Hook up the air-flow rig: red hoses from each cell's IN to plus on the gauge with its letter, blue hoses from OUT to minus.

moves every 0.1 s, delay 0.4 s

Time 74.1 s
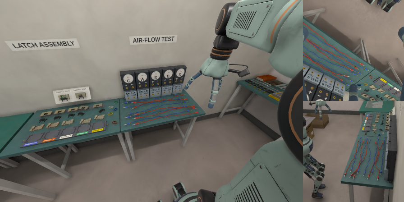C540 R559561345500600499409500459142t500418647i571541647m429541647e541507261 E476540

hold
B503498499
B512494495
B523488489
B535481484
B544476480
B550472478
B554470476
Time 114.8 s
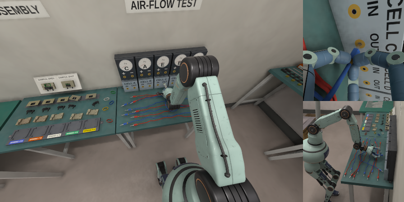C554 R532660409491535593561428533007t500487634i507504631m488506634e540555327 E490554

R501500494495501500500
R501499494492503499500
R501499496489504499500
R500498497487505500500i493496496
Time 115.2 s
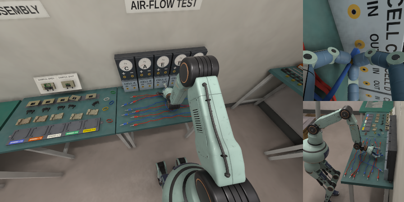C554 R532660409491535593561428533007t500487634i507504631m488506634e540555327 E490554

R500498498485506501500i494497496
R500497498484507502500i493496496
R499497498485506503500t500508494i492496495m511494492
R499496498488505503500t500509494i491495494m512494491
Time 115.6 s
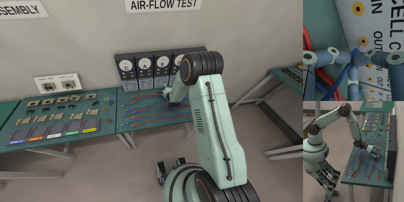C554 R532660407495547588562432539007t500487634i507504631m488506634e539549324 E490554

R500496499490504504500t500508494i492496495m511494492
R500497500492503503500t500507495i494497496m510495493
R500498500495502502500
R500499500
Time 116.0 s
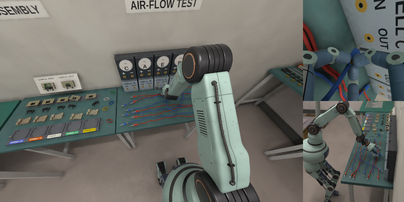C554 R532659405501565576568444547007t500487634i507504631m488506634e538542319 E490554

R500499500499500501500
hold
hold
hold
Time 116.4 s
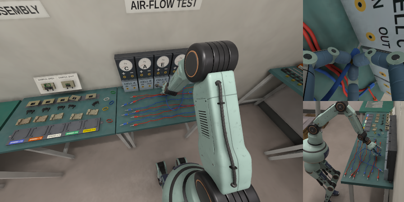C554 R532658405501572570572451549007t500487634i507504631m488506634e539539317 E490554

R500501500501500499500
R501503500506498497500
R501504500511495495500
R501504500514494495500
R500503500514494496500
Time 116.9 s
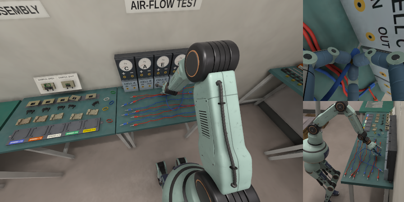C554 R532658405500572569573452549007t500487634i507504631m488506634e539539317 E490554

R500503500515494497500t500508495i493496496
R500502501515493499500t500507495
R500502503515493500500t500508494i493496495m511495492
R500501503514494501500t500508495m510495493
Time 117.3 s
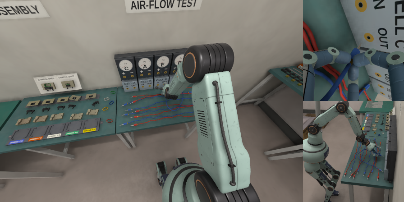C554 R532659405500562578567442546007t500487634i507504631m488506634e538542319 E490554

R500501503509496501500
R500501504t500507495i493496496
R499500505t500506496
R499500505
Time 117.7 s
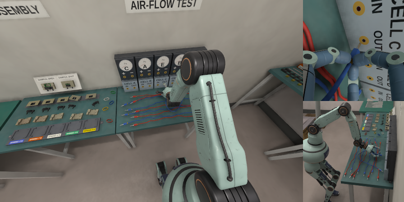C554 R532660406494544590561431538007t500487634i507504632m488506634e539549324 E490554

R500500500i494497497m509494494
hold
R500501500i494497496
Rt500507495m510494493
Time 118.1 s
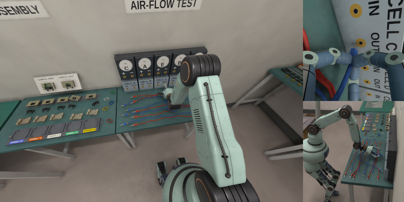C554 R532660408490537592560428535003t500489633i505503630m490506633e540553327 E490554

hold
hold
R500500497498501500500t500506496i495497497m509495494
R501500494496501500500
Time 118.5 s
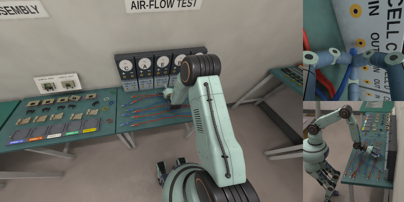C554 R532660407490537592560428535003t500489633i505503631m490506633e540553326 E490554

R501499494493503499500
R501499496490504499500
R500498497487506500500t500507495i494497496m509495493
R500497498485507501500
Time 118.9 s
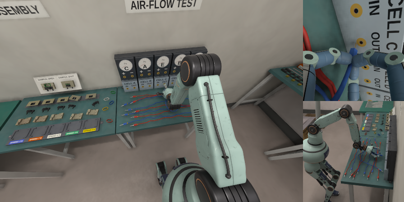C554 R532660407491539592561429536003t500489633i505502631m490506634e540552326 E490554

R499497499485506502500
R499497501486506503500
R499496502488505504500
R499496502490504504500
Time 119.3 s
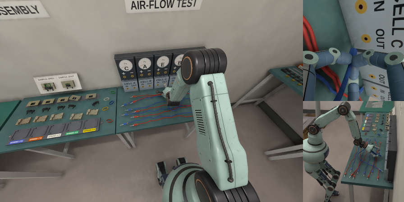C554 R532659405497552585563435542003t500489633i505502631m490506634e539546322 E490554

R500498501493503503500
R500498502495502503500
R500499501
hold
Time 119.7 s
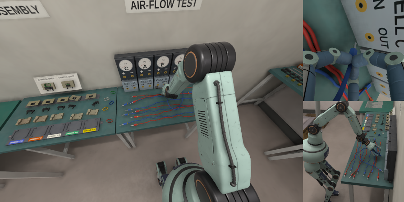C554 R532658405500568574570447548003t500489633i505502631m490506634e539540318 E490554

hold
R499495493
R498490487499499499500
R496487483496496498500
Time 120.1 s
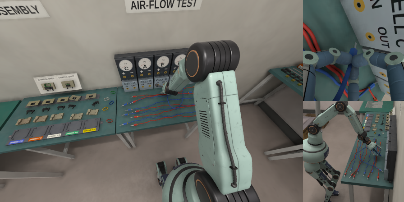C554 R532658405500572569573452550003t500489633i505502631m490506634e539539317 E490554

R495487483494493496500
R494488483492490495500
R493491485491488494500
R491494487491487495500
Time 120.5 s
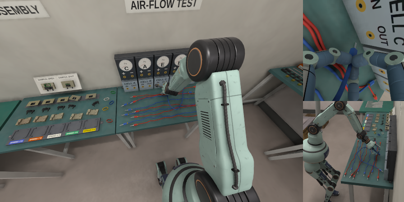C554 R531655401500573569572452551003t500489633i505502631m490506634e539536315 E490554

R489496489491486496500
R488498490491485497500
R488500491491485498500
R489501493492485499500
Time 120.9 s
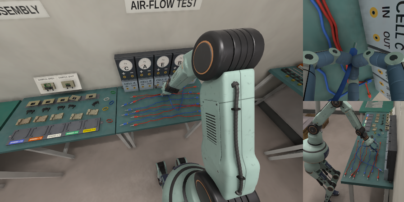C554 R528651394496580559559454567003t500489633i505502631m490506634e540530309 E490554

R489501494493485500500
R488501494493484501500
R489502494494484502500
R489502495494484503500
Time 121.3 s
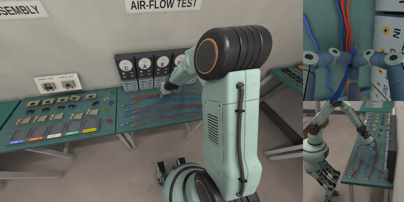C554 R523650389488588547540462583003t500489633i505502631m490506634e540528307 E490554

R489502495495484504500
R490502495496484505500
R490503496496484506500
R490503496497484507500
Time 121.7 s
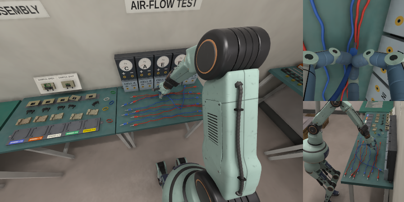C554 R517651386476591534520470593003t500489633i505502631m490506634e541529308 E490554

R490503496498485507500
R490504495499485508500
R489504495499485508500
R490504496499486509500
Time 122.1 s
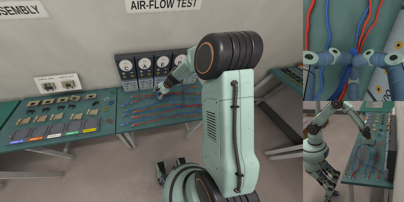C554 R512652384462590521499477597003t500489633i505502631m490506634e543532311 E490554

R490504496500486510500
R490505495501487510500
R489506495501487511500
R488506496502487511500
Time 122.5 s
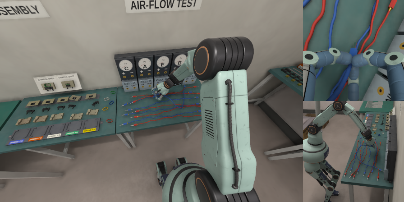C554 R507653381449585510480477595003t500489633i505502631m490506634e544536315 E490554

R488508495502488511500
R489510495502489512500
R489511495502490512500
R491514497502492509500
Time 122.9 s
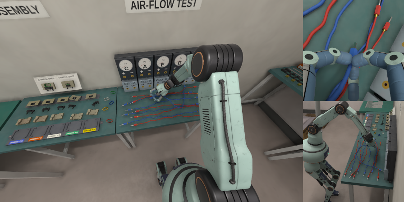C554 R502655379435576499465471589003t500489633i505502631m490506634e546542320 E490554

R492517498501494507500
R494516498500497504500
R496514499
R498508500500499500500
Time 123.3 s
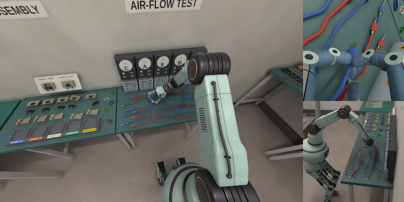C554 R497659377424564490457461582003t500489633i505502631m490506634e546551326 E490554

hold
hold
hold
hold
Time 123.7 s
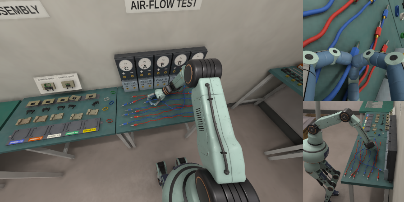C554 R495665376422561487456459580002t500489633i505502630m490506633e546559330 E490554

Rt500505496i497498498m507496495
Rt500499498i503502500m501499497
Rt500492500i511507502m494504499
Rt500490500i513508502m491505499
Rt500490500i512507503m490506501
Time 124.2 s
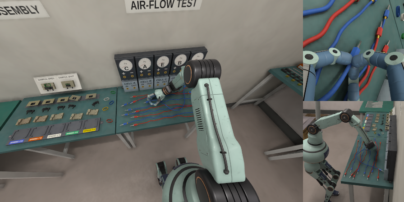C554 R495665376422561487455459579002t500489633i505502630m490506633e546560330 E490554

Rt500492500i507504501m494503501
Rt500493500
R501501499
hold
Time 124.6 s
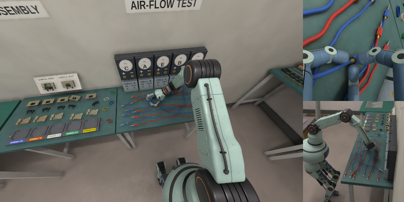C554 R495665376422561487455459579018t500482633i514508632m485509632e546560330 E490554

hold
Rt500496502
Rt500496503
R500497499
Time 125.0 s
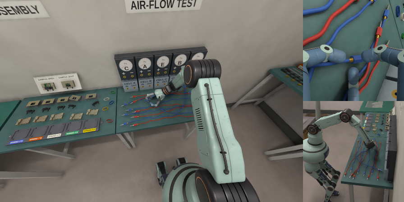C554 R495665376422561487455459579027t500479631i519511633m481511633e546559330 E490554

R500489499t500496503
R501485497500500497500
R501487493501500490500t500502500
R500491490503500485500t500504499
